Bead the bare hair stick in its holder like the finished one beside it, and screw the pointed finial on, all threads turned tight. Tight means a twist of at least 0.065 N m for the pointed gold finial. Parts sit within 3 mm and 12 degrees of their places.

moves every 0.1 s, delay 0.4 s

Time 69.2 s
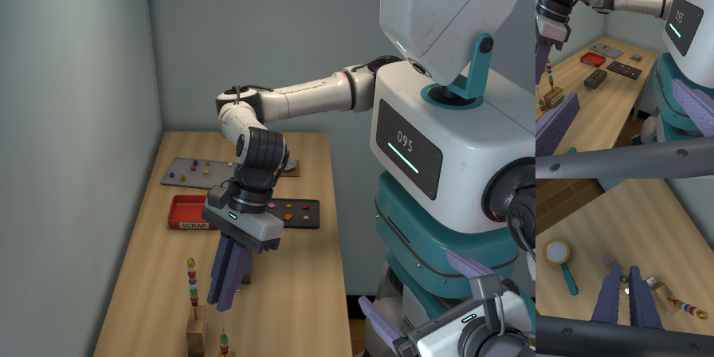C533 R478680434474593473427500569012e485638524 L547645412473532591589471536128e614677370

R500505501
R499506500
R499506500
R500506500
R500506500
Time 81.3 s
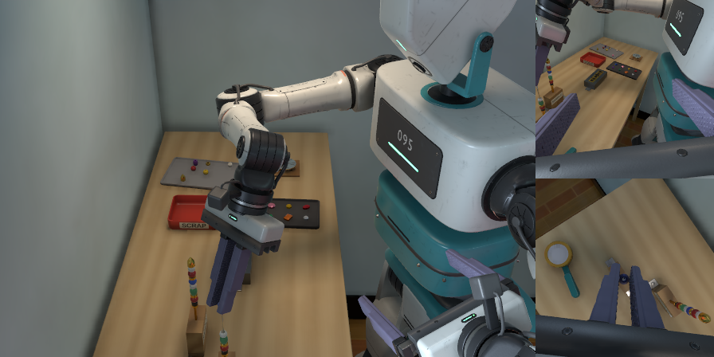C533 R478680433474592472427500569014e485638524 L547645412473532591589471536128e614677370

R500506500
R500506500
R500509500
R500513500
R500517500
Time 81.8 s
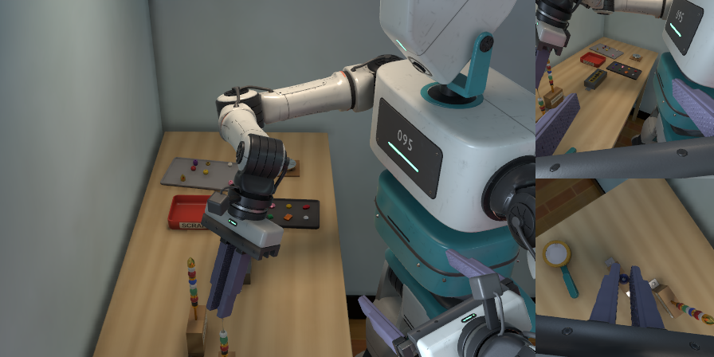C533 R478682433474592472427500569014e485639524 L547645412473532591589471536128e614677370

R500519500
R500516500
R500511500
R500505500
hold
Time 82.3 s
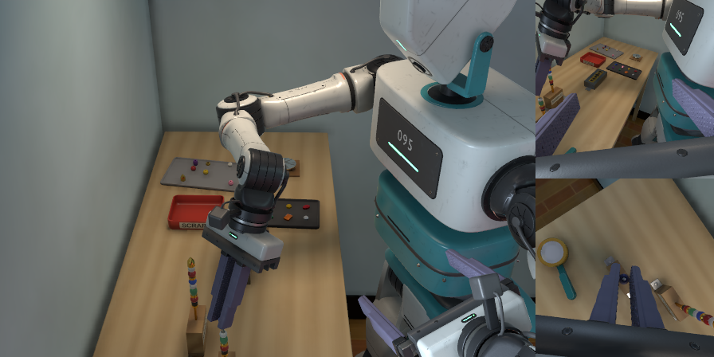C533 R478689433474592472427500569014e485642525 L547645412473532591589471536128e614677370

hold
R500500500500500500510
R500500500500500500509
hold
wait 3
R501499501
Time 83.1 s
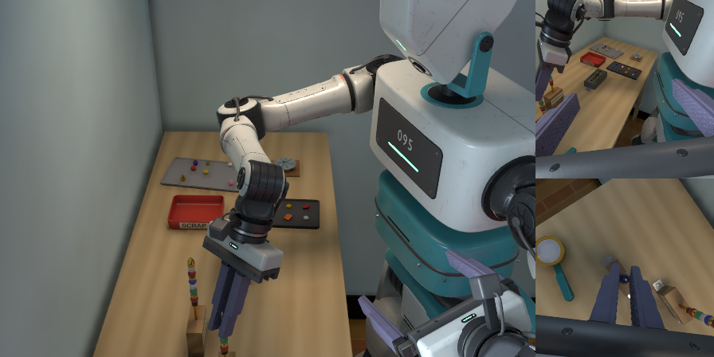C533 R478693433474592472427500569014e485645525 L547645412473532591589471536128e614677370

R505496505
R510491512
R516486522
R519485531500500500497
R510493541
R499502548501502499500
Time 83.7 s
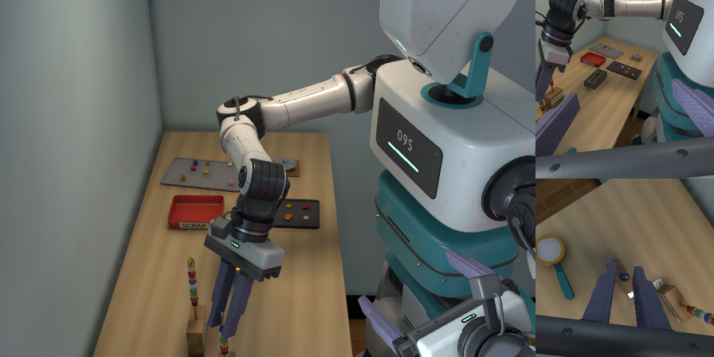C533 R479693434474592472427500569023e485645526 L547645412473532591589471536128e614677370

R493506552501507499500
R490508553501512499500
R490509554501516499500
R490508554501518500500
R490508551501518500500
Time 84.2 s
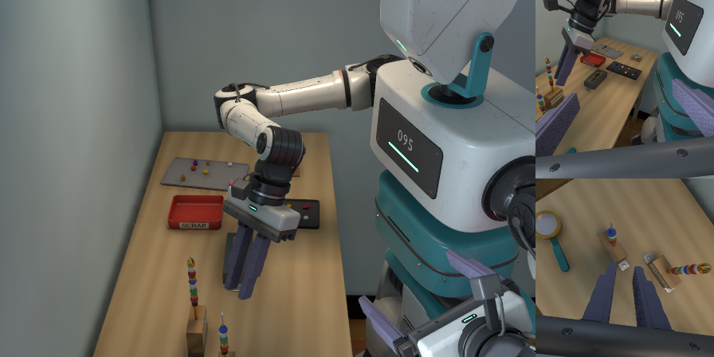C533 R485688453473592472428500570023e482645542 L547645412473532591589471536128e614677370

R491507548501518499500
R492507545500519499500
R492507543500519500500
R492506541501518500500
R493505540501518500500
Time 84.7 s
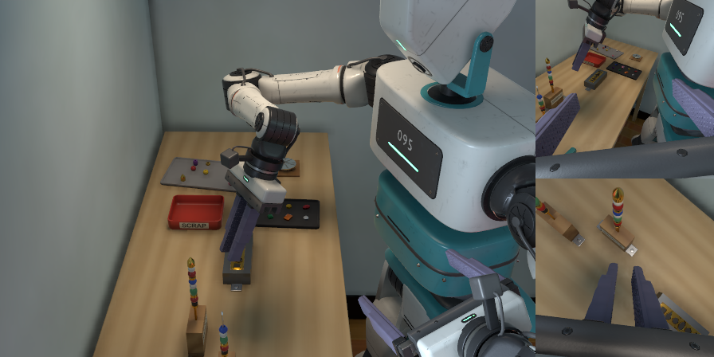C533 R480692480467592480448500586020e485647567 L547645412473532591589471536128e614677370

R493506539501518500500e513495525
R493506538501519500500
R493505537500519499500
R494505537500518499500
R494505537500518500500
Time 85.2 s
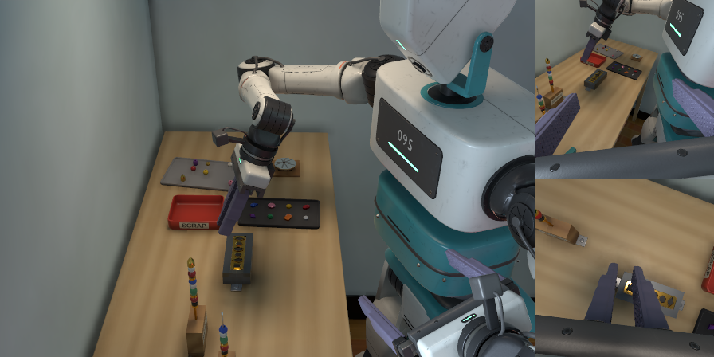C533 R475696507462592493485501599020e493648584 L547645412473532591589471536128e614677370

R494505537500518500500
R494505536501518500500
R495506536501518500500
R494505536500518500500
R494505537500519500500
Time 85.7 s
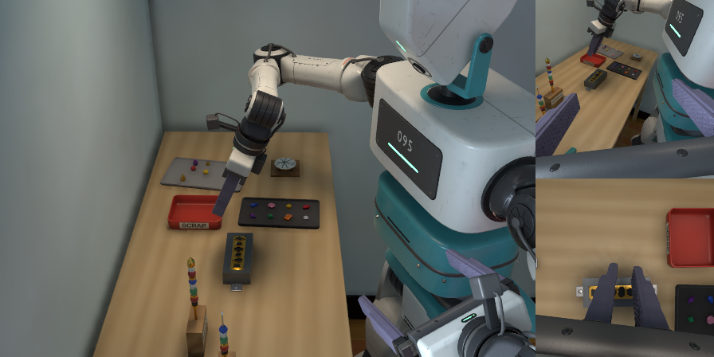C533 R471699528463593507521501598020e502646598 L547645412473532591589471536128e614677370

R495505537500519500500
R494505537500518500500
R494505537500518500500
R495506538501518500500
R495506539501518500500
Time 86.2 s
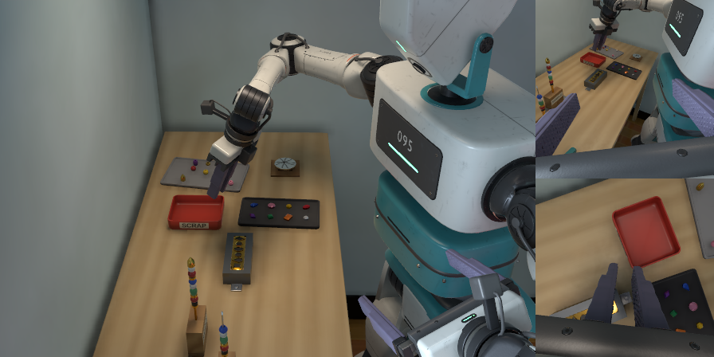C533 R468702548468593519554501584020e511643607 L547645412473532591589471536128e614677370

R494506540500518500500
R493506542500518500500
R493506544500518500500
R494506546500518500500
R493507548500518500500
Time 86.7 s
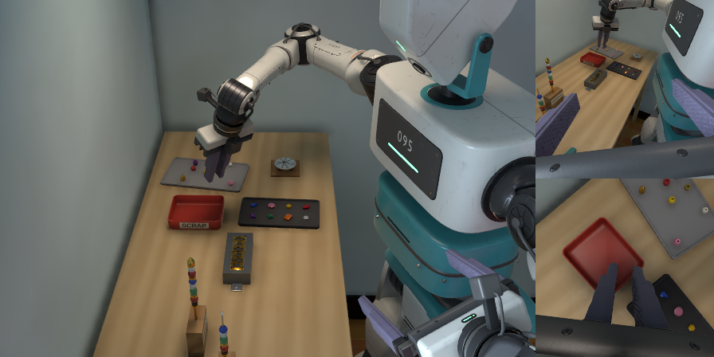C533 R465705569477593529580501560020e520639613 L547645412473532591589471536128e614677370

R492508550500517500500
R492509551500516500500
R492513551501512500500
R492517548501508500500
R494521539
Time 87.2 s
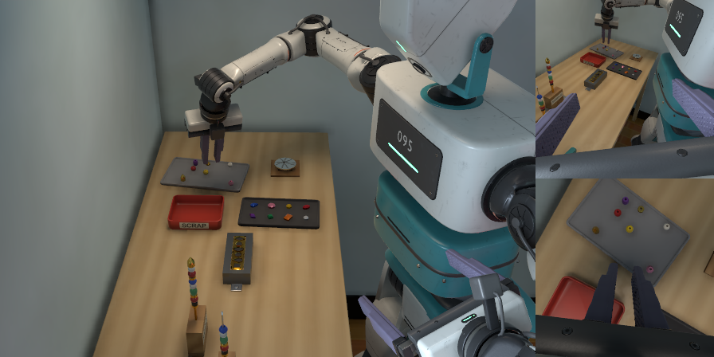C533 R461709595489593535596500528020e527635617 L547645412473532591589471536128e614677370

R495523529
R496520518
R497513510500500501500
R499506505
hold
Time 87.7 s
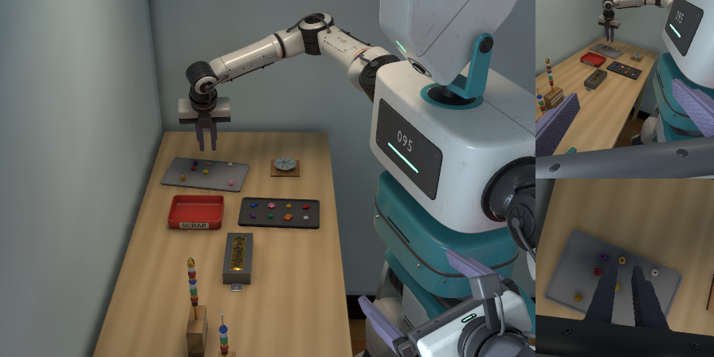C533 R456717621498593536600500508020e528635618 L547645412473532591589471536128e614677370

hold
R499500499
R499501499
R500506500
R500511501
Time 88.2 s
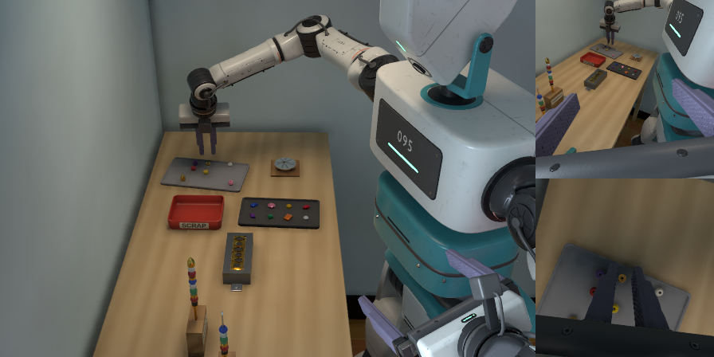C533 R455723627497593536600500508020e527636617 L547645412473532591589471536128e614677370

R500514500
R500515500
R500511500
R500506500500500500488
R500504500
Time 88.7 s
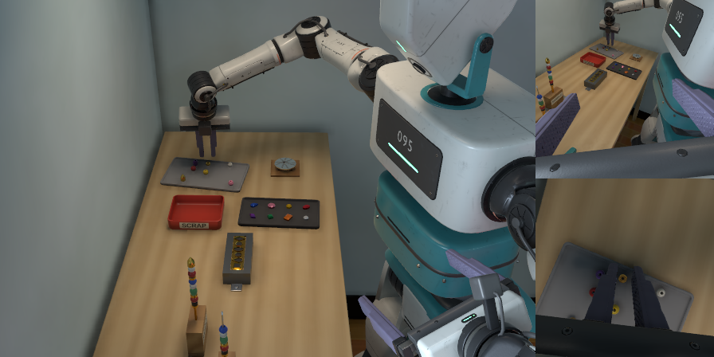C533 R455726627497593536600500508020e526637617 L547645412473532591589471536128e614677370

hold
R500501500
hold
hold
R500492500
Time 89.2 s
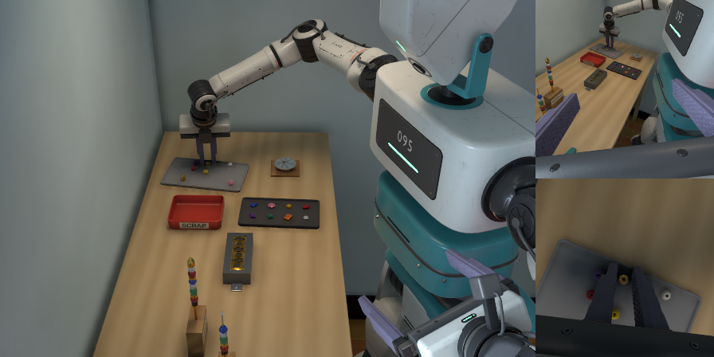C533 R455731627497593536600500508015e525638616 L547645412473532591589471536128e614677370

R500482499
R501468495
R502460489
R505464476500498499500
R508473463500495499500
R509481455500491500500
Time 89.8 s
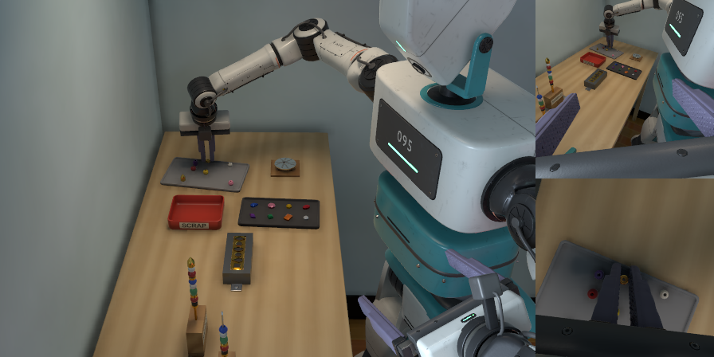C533 R455727627497593536600500508012e526637617 L547645412473532591589471536128e614677370

R509487450500487500500
R510490448500485499500
R509490448500483499500
R509490451500482499500
R509490453499482499500
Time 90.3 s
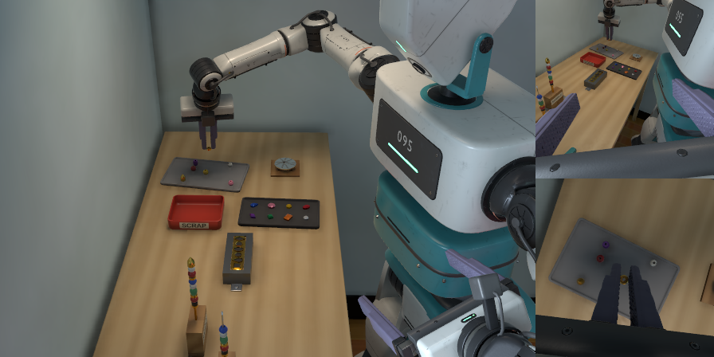C533 R458710611493593536599501516012e530633618 L547645412473532591589471536128e614677370

R508491454499482499500
R507492456499482500500e486505494
R507492459500482500500e486504494
R507491460500482500500e484505491
R507492460500482499500
